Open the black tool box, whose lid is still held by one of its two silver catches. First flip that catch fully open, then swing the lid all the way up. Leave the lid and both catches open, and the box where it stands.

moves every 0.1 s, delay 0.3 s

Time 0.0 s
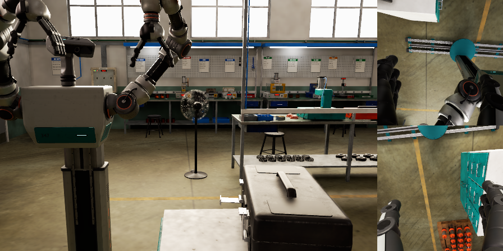C510 R385482490500600500600500502126t500425645i523574647m500574647r477574647e326464536 L469490543500600500400500498126t500576645i523426647m500426647r477426647e491467616

hold
B500502501
B500507503
B500514505
B500521508
B500528511
B500534514
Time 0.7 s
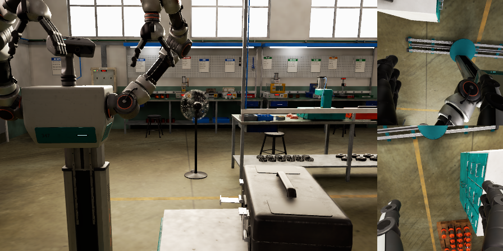C510 R388482490500600500600500503126t500425645i523574647m500574647r477574647e329464536 L471490544500600500400500497126t500576645i523426647m500426647r477426647e494467617

B501540516
B502546518
B502551520
B503555522
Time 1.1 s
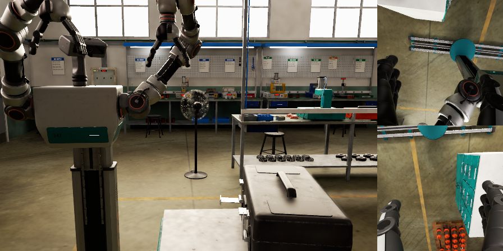C510 R408482491500600500600500507126t500425645i523574647m500574647r477574647e347464535 L489490549500600500400500493126t500576645i523426647m500426647r477426647e508467623

B504560523
B505564525
B507566526
B509568527
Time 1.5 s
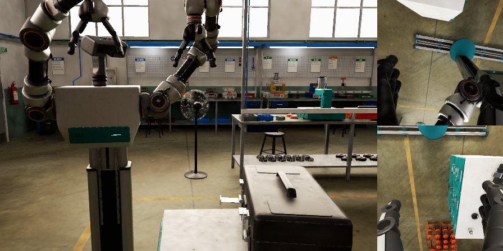C510 R440482493500600500599500513126t500425645i523574647m500574647r477574647e376464533 L517490556500600500401500487126t500576645i523426647m500426647r477426647e531467631

B511569527
B512570528
B513570528
B515569528
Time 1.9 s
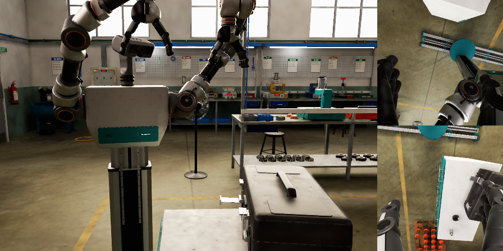C510 R480482497500600500598500521126t500425645i523574647m500574647r477574647e413464531 L551490566500600500402500479126t500576645i523426647m500426647r477426647e559467642

B516568527
B517565526
B518562525
B517558524
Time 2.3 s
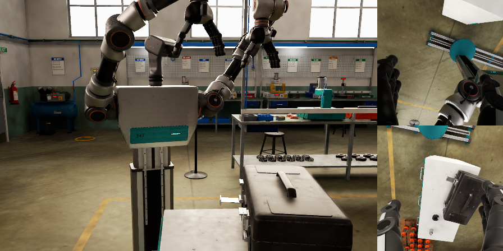C510 R521482502500600500595500530126t500425645i523574647m500574647r477574647e451464530 L586490577500600500404500470126t500576645i523426647m500426647r477426647e587467653

B517554522
B517549521
B516545519
B515539516
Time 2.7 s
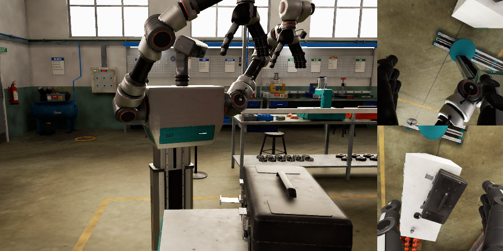C510 R556482507500600500593500537126t500425645i523574647m500574647r477574647e484464530 L616491586500600500407500464126t500576645i523426647m500426647r477426647e611467662

B514533514
B511527512
B508521509
B506514506
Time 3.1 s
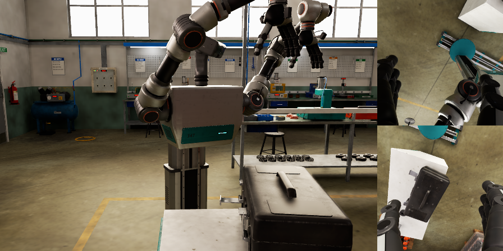C510 R581482510500600500591500541126t500425645i523574647m500574647r477574647e507464530 L636491593500600500409500459126t500576645i523426647m500426647r477426647e627467668

B504508503
hold
hold
hold
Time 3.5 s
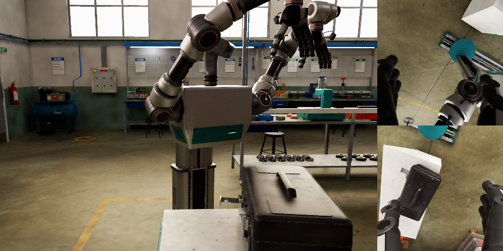C510 R590482512500600500590500543126t500425645i523574647m500574647r477574647e516464530 L644491596500600500410500457126t500576645i523426647m500426647r477426647e633467671

hold
hold
hold
hold
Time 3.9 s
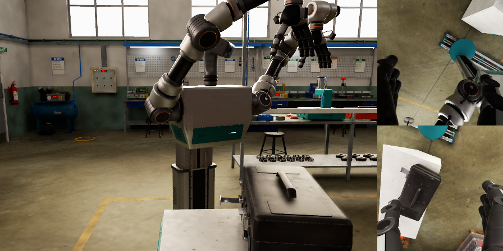C510 R589482512500600500590500543126t500425645i523574647m500574647r477574647e516464530 L643490595500600500410500457126t500576645i523426647m500426647r477426647e633467671

hold
hold
hold
R491507492500501498500t500504500i500496500m500496500r500496500
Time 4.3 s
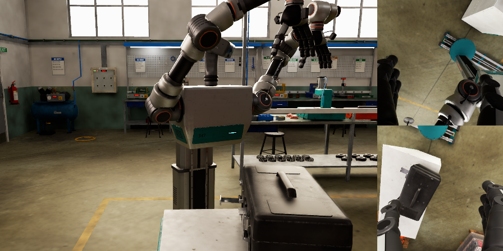C510 R590482512500600500590500543126t500425645i523574647m500574647r477574647e516464530 L643490595500600500410500457126t500576645i523426647m500426647r477426647e633467671

R481516482501502495500t500510500i500490500m500490500r500490500
R471523471502504493500t500511500i500488500m500488500r500488500e445497464
R465528466502504491500t500510499i500489499m500489499r500489499e439501464
R464530466502504491500t500508499i500489499m500489499r500489499e439507466
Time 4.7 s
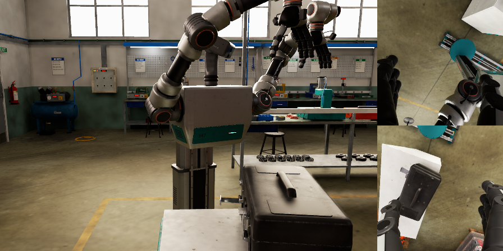C510 R586486509503600500591497542123t500428646i523569647m500569647r477569647e507463523 L644491596500600500410500457126t500576645i523426647m500426647r477426647e633467671

R466529469502505491500t500507500i500489500m500489500r500489500e443512470
R469529470502505491500t500506500i500488500m500488500r500488500e446516474
R470530469502504491500t500507500i500487500m500487500r500487500e449519478
R470530469501504491500t500508500i500490500m500490500r500490500e452521481
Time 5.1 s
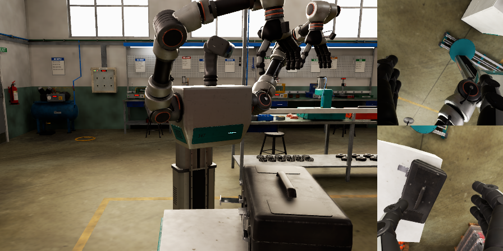C510 R571498494517599502592484535098t500439645i523555646m500555646r477555646e481466509 L643490595500600500410500457126t500576645i523426647m500426647r477426647e633467671

R470530469501504491500t500509499i500495500m500495500r500495500e455522483
R471530470502504492500t500509499i500497500m500497500r500497500e458524485
R473530471502505492500t500510500e460526488
R475530472501505491500t500506501i500495500m500495500r500495500e462527491
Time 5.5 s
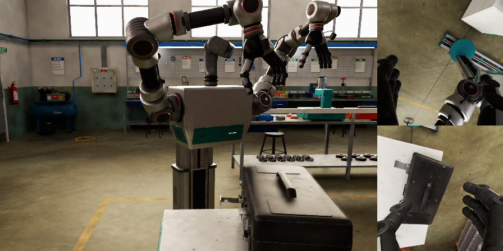C510 R558512481530595503591470529079t500447645i523543647m500543647r477543647e460475500 L643490595500600500410500457126t500576645i523426647m500426647r477426647e633467671

R476530472501504491500t500501500i500499500m500499500r500499500e464528493
R477530472502504491500t500503500e467528494
R477531472502505491500t500511499i500496500m500496500r500496500
R479531473501505491500t500503500i500501500m500501500r500501500
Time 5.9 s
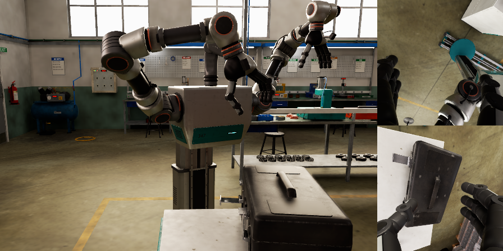C510 R547525468543590503588458522068t500454645i523540647m500540647r477540647e443487496 L643490596500600500410500457126t500576645i523426647m500426647r477426647e633467671

R480531474501504492500
R481530475501504492500t500497500
R482530475501505491500e478524502
R483531475501505491500
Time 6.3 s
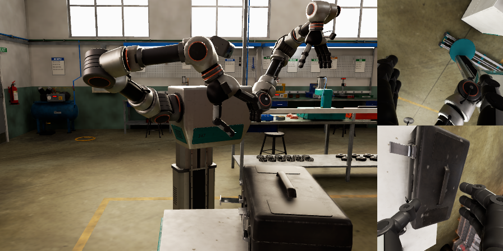C510 R538539456554584502583446515063t500459645i523540647m500540647r477540647e430500494 L643490595500600500410500457126t500576645i523426647m500426647r477426647e633467671

R484531476502505491500
R485531476502505491500
R486531476501504491500
R487531477501504491500
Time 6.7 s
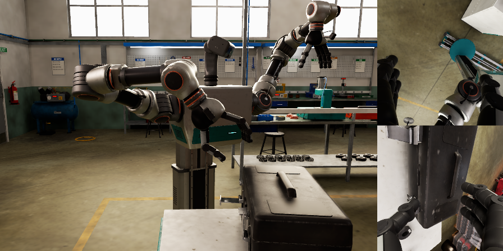C510 R531552445565576499575435508066t500457645i523541646m500541646r477541646e422511494 L643490596500600500410500457126t500576645i523426647m500426647r477426647e633467671

R488531478501505491500e493517501
R489531478501505491500
R490531479501505491500
R492530481501505492500
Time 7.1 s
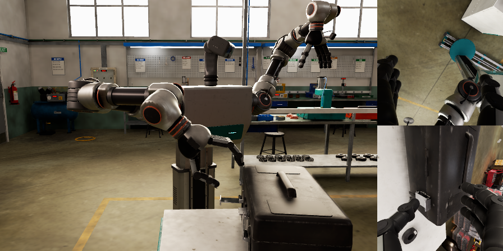C510 R525565435575566496566425502067t500457645i523541646m500541646r477541646e418520495 L643490595500600500410500457126t500576645i523426647m500426647r477426647e633467671

R493527483501504493500
R495521486501503494500
R497515490501502496500
R499508495500501498500
